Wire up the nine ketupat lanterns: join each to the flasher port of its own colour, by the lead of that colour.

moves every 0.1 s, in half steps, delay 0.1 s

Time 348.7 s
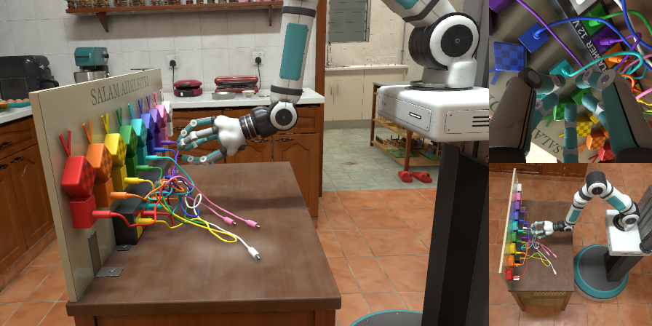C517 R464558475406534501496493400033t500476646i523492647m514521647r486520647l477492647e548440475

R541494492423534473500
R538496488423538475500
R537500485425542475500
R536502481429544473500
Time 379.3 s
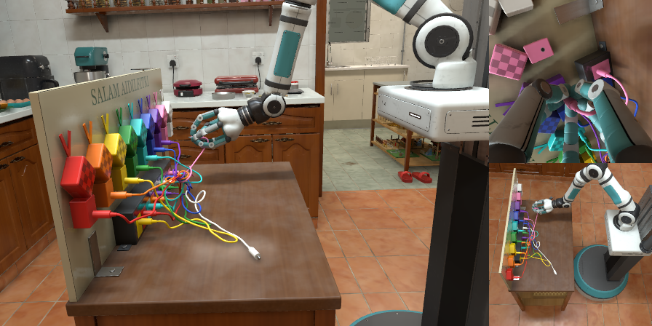C517 R461562526408539502510529405005t500491645i508498643m504508643r494511645l485494643e553443508

R499498511
R497498511
R498498513
R498496513
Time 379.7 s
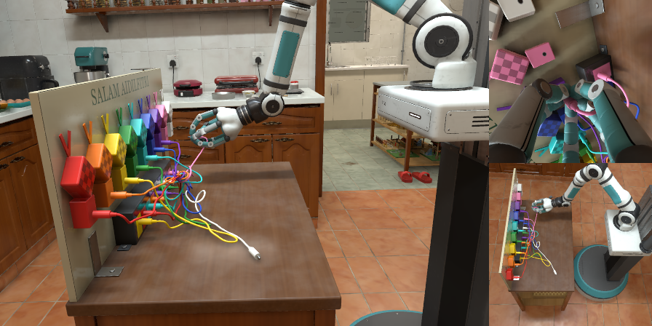C517 R460562528408539502510528405005t500491645i508498643m504508643r494511645l485494643e553444509

R498496513
R497498511
R495498512
R495498512
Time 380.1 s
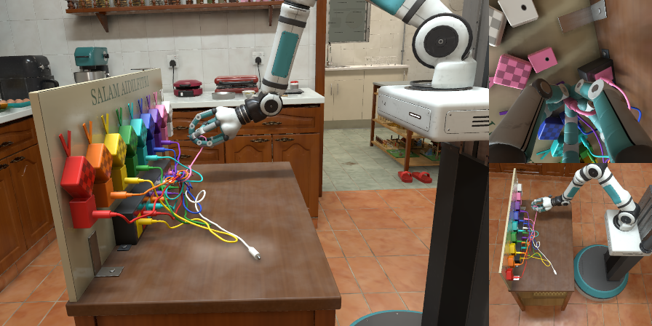C517 R459562531408539502510528405005t500491645i508498643m504508643r494511645l485494643e553444510

R497498511
R497498511
R497498511
R496498514
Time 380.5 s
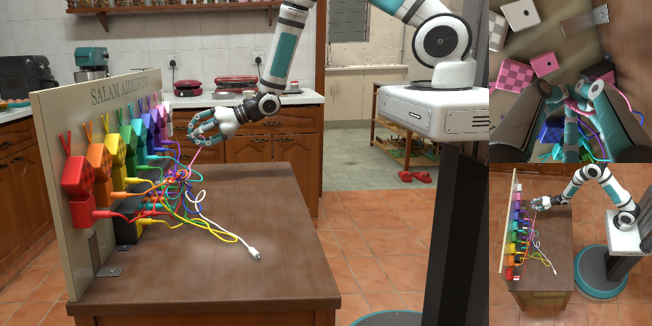C517 R458562533408539502510528405005t500491645i508498643m504508643r494511645l485494643e553445511

R495498512502498499500
R495498512
R495498512
R495496512500500500500
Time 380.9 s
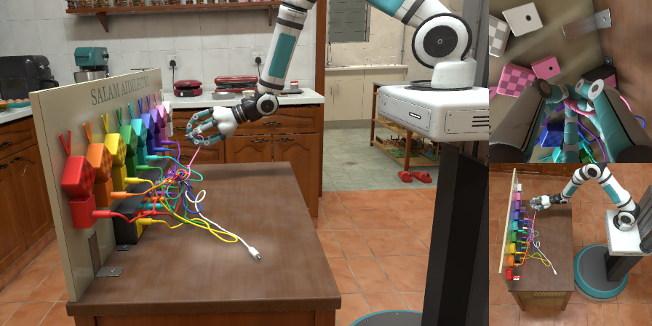C517 R457563535408540502511529405005t500491645i508498643m504508643r494511645l485494643e553446512

R495496510
R495498510
R495498510
R495498510
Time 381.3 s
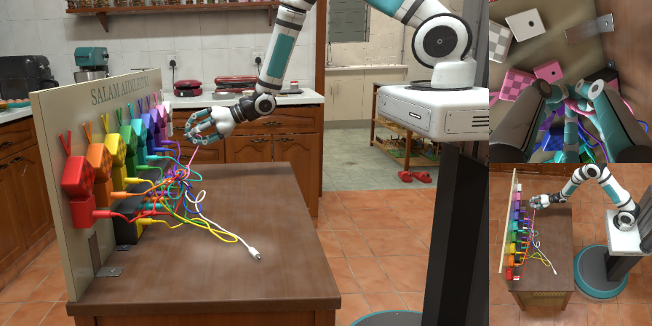C517 R455563537408540502511529405005t500491645i508498643m504508643r494511645l485494643e553447513

R492498509
R492498509
R492498507500498500500
R492498507
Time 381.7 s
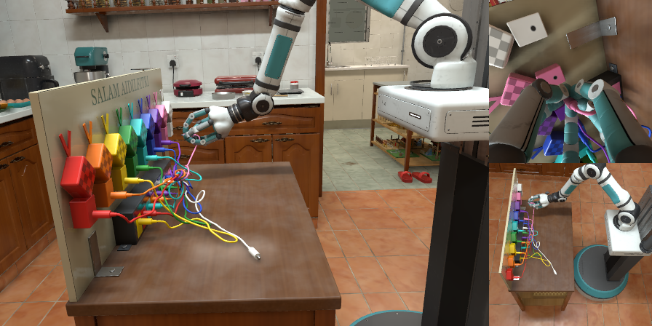C517 R453563538408540502511529405005t500491645i508498643m504508643r494511645l485494643e552448513

R492498507
R491498505
R491498505
R490498503
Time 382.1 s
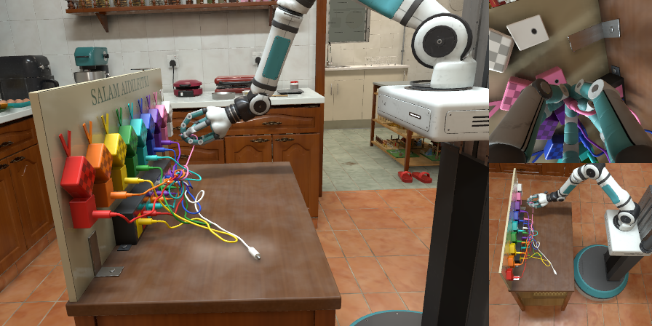C517 R451563540408540501511528405005t500491645i508498643m504508643r494511645l485494643e551449514

R490498503
R490498501
R490498501
R488496502
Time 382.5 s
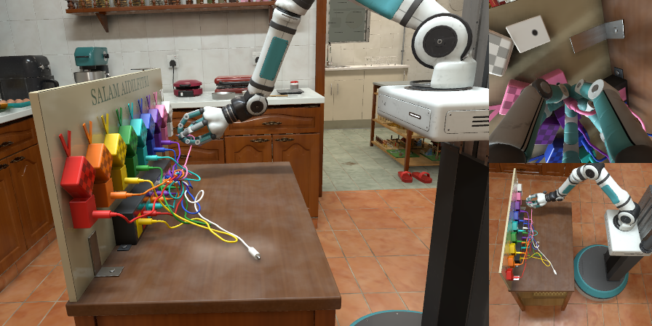C517 R449563540408540501511528405005t500491645i508498643m504508643r494511645l485494643e550450514

R488496502
R490498501
R490498503
R492496502
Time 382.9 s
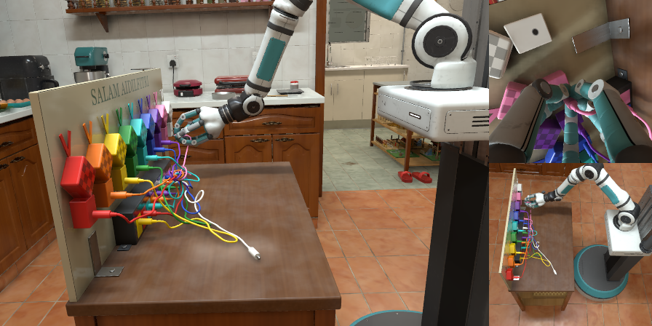C517 R446563540408540501511528405005t500491645i508498643m504508643r494511645l485494643e550451513

R496496501
R500498500499500498500
hold
hold
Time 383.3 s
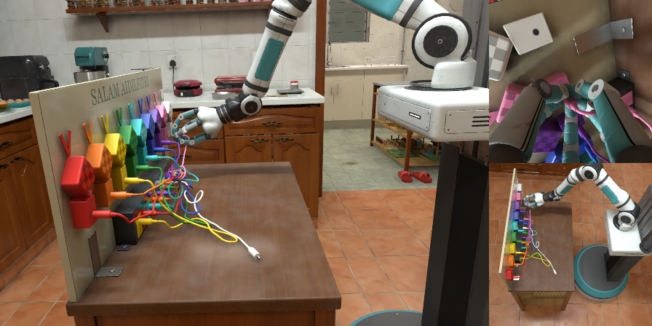C517 R445563540409541501512528405005t500491645i508498643m504508643r494511645l485494643e549451513

R501498502
R496498501
R494498500
R494498500
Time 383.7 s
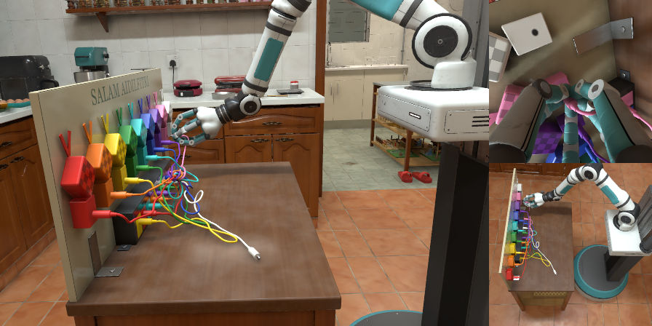C517 R444564540409541501512528405005t500491645i508498643m504508643r494511645l485494643e549452513

R494498502
R492496502
R492496500
R492498500
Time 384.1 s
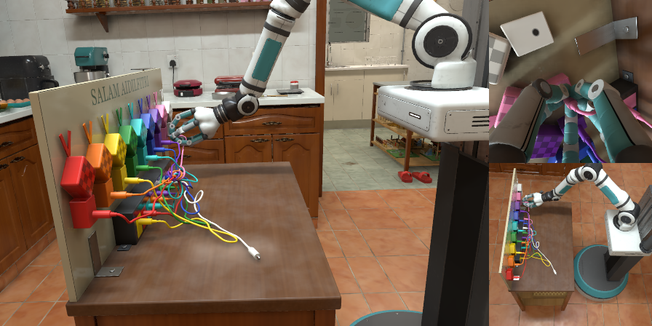C517 R442564540409541501512528405005t500491645i508498643m504508643r494511645l485494643e548452513

R490496501
R489496499
R487496500
hold
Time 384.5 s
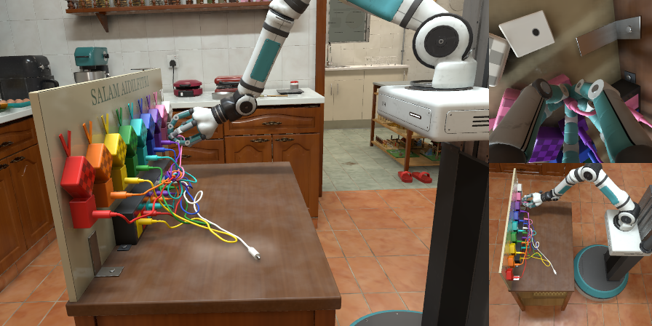C517 R441564540409541501512528405005t500491645i507498643m504508643r494511645l485494643e548453513

hold
hold
R487496500
R484496501
hold
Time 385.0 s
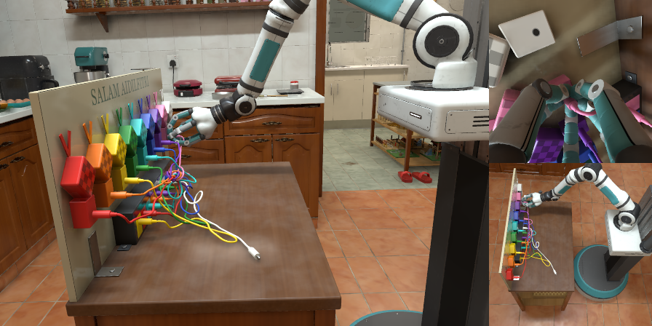C517 R440564540409541501512528405005t500491645i508498643m504508643r494511645l485494643e547453513

hold
R496498501t500530475i466511464m479469463r523465460l534512469
R502496501t500521484i475508477m484476476r518473473l526509480
R507494502t500501496i496501495m498495494r504491492l508503495
R509492501t500487501i513495503m509509502r493506500l494499503
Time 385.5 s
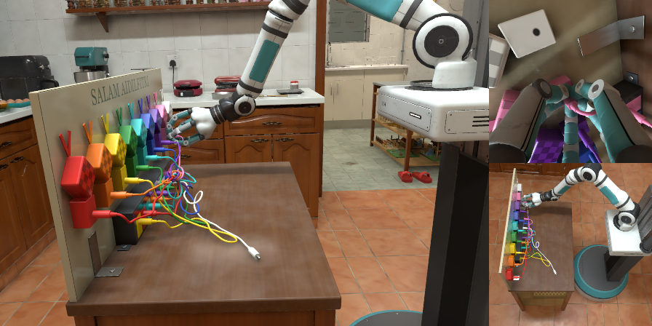C517 R440564540409541501512528405005t500491645i508498643m504508644r494511645l485494643e547454513

R509494502t500485502i516494504m510512503r492509501l491498504
R509494502t500485503i516494504m510512504r491509502l490498504
Rt500494501i509497502m509509503r495506502l492498503
Ri502499500m508507502r499502500l494498502
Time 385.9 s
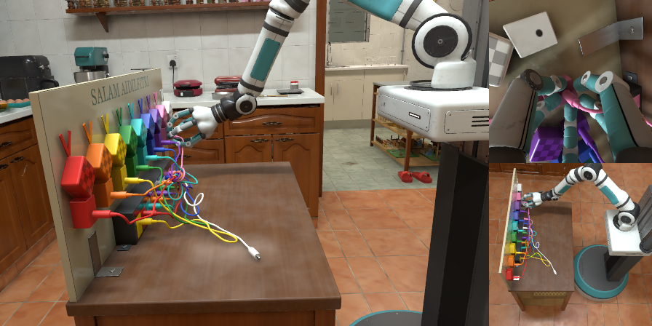C517 R441563541409541501511528405029t500476646i522493646m511518645r487519646l479493646e548452513

Rr501499500l494498502
Rt500501500m506504502r501499500
Rm506504502
Rl494498503
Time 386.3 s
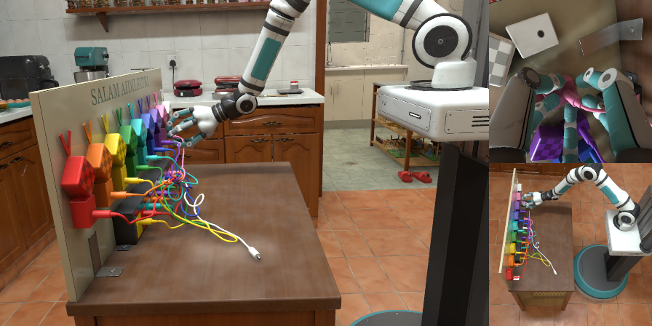C517 R442563541409541501512528405033t500475646i524492646m514521646r486520646l478493646e548452513

Rm506503502
Rl493497503
Rm506502502
Rm505502502
Rl492497503
hold
Rm504502501
hold
hold
Rm504501500l491497503
hold
Rm504501501l491497504
hold
hold
Rm504502501
hold
Rl491496503
hold
Rl490496503
hold
hold
Rl490497504
hold
Rm504503501
hold
hold
hold
hold
hold
Rl490496504
hold
Rm505503501
hold
Rm505503502
Rl489496504
hold
hold
Rm505502501
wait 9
Rl488496504
hold
hold
hold
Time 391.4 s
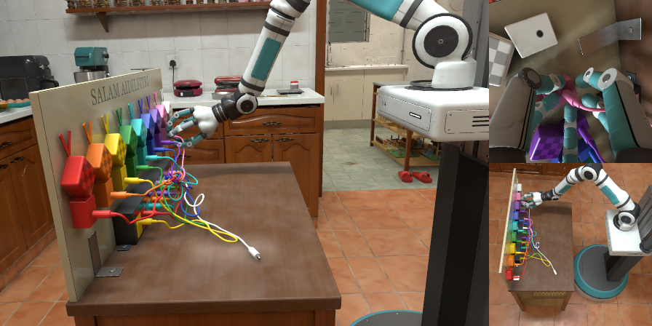C517 R442563541409541501512528405033t500475646i524492646m514520647r486520646l477493646e548452513

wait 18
Rl487496504
Rm505502500
hold
Rl487496505
hold
Rm506503502
hold
hold
R501496498m506503502
R510494497
R522488496499502498500m505503502
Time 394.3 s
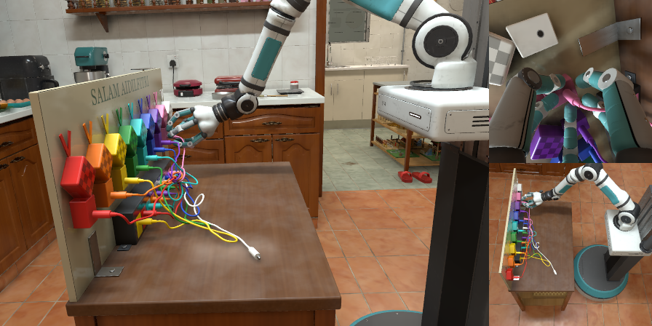C517 R442562541409541501512528405033t500475646i524492646m515520646r486520646l476492648e549452513

R536480495494506495500
R559466495481514493500m505503502l494498501
R575460492468524491500l506502497
R565458487451538490500m502500501l510503496
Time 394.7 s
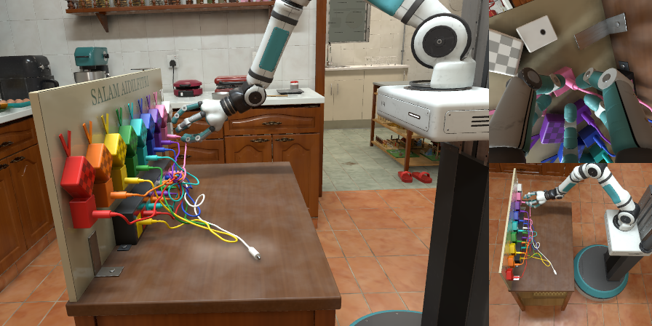C517 R451557540411545504505518402035t500475646i524492646m518522648r486520646l465489651e553445511

R546466478436548490500m497498499l510503496
R530474468431552492500m495497498
R523482459429552492500
R524488449429552492500
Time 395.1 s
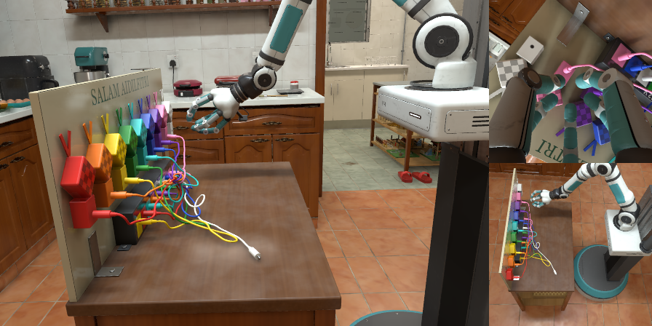C517 R461551535417554511470473409034t500475646i524492646m516520647r486520646l476492647e562433504

R526494440431552492500
R528498429430554490500
R531504417432554489500
R534508406433554487500
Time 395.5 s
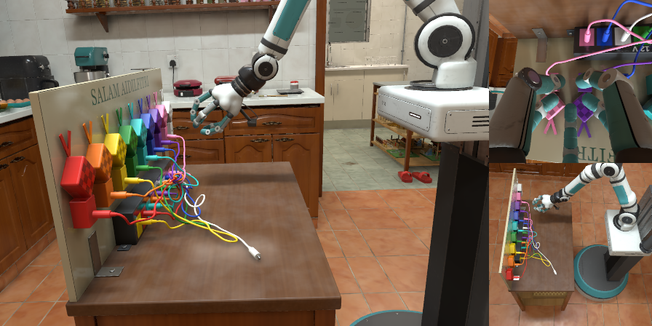C517 R467551521426566512438438452033t500475646i524492646m515520647r486520646l476492647e567426495

R538514397435556484500
R540516390438554483500
R541518387443552484500
R542520385446554481500
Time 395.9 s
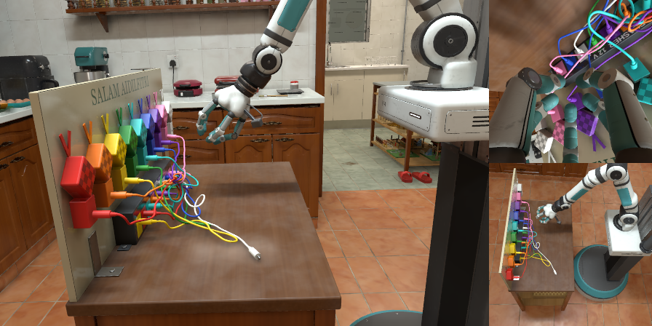C517 R475555498438578506423437513033t500475646i524492646m515520647r486520646l476492647e571422485

R545524380449554478500
R546524375453554477500
R544524376458554477500
R538522392466546479500
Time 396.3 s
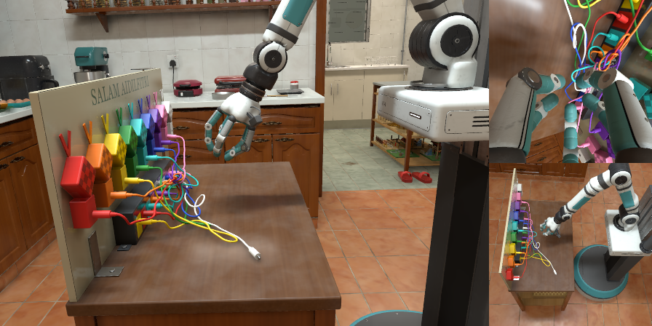C517 R485560472452588499431463563033t500475646i524492646m515520647r486520646l476492647e573421476

R533518408475538480500
R529516418478536484500
R531516415478540482500
R535520408478546477500
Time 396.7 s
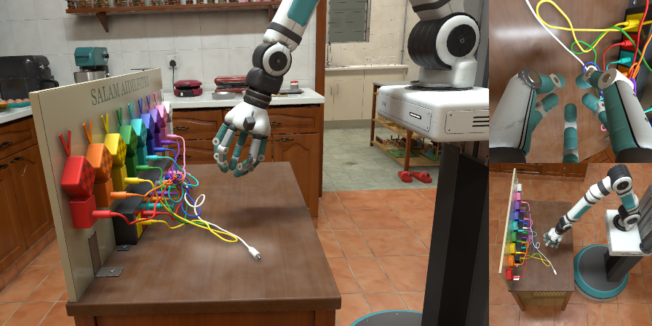C517 R492564452464593494451486586033t500475646i524492646m515520647r486520646l476492647e572422469

R536520399478554475500
R538520397479562473500
R539518400481570472500
R533518410483576472500
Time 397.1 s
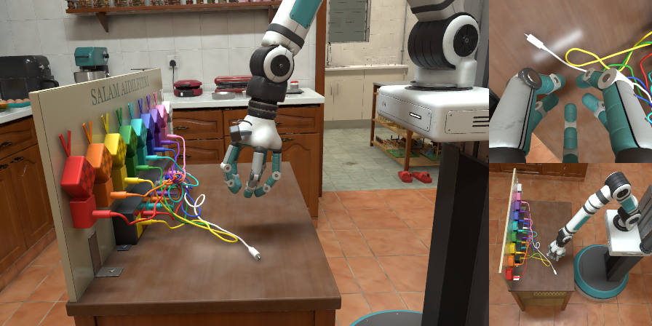C517 R500569430479598492491506599033t500475646i524492646m515520647r486520646l476492647e569425459

R527516425486580473500
R521516446489582472500
R514520464494580473500
R508530479497562478500
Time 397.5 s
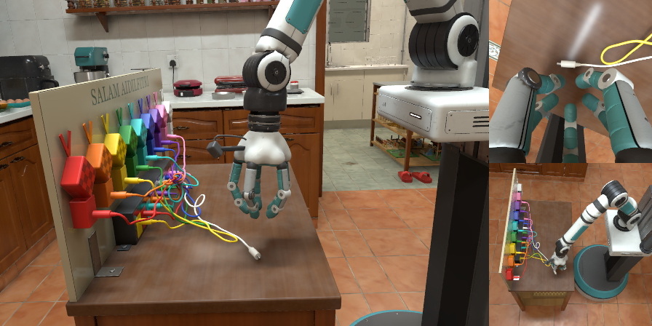C517 R506573415495600492551510586033t500475646i524492646m515520647r486520646l476492647e565430451

R503536491501540483500
R502530499501520489500
R501518502
R503506503
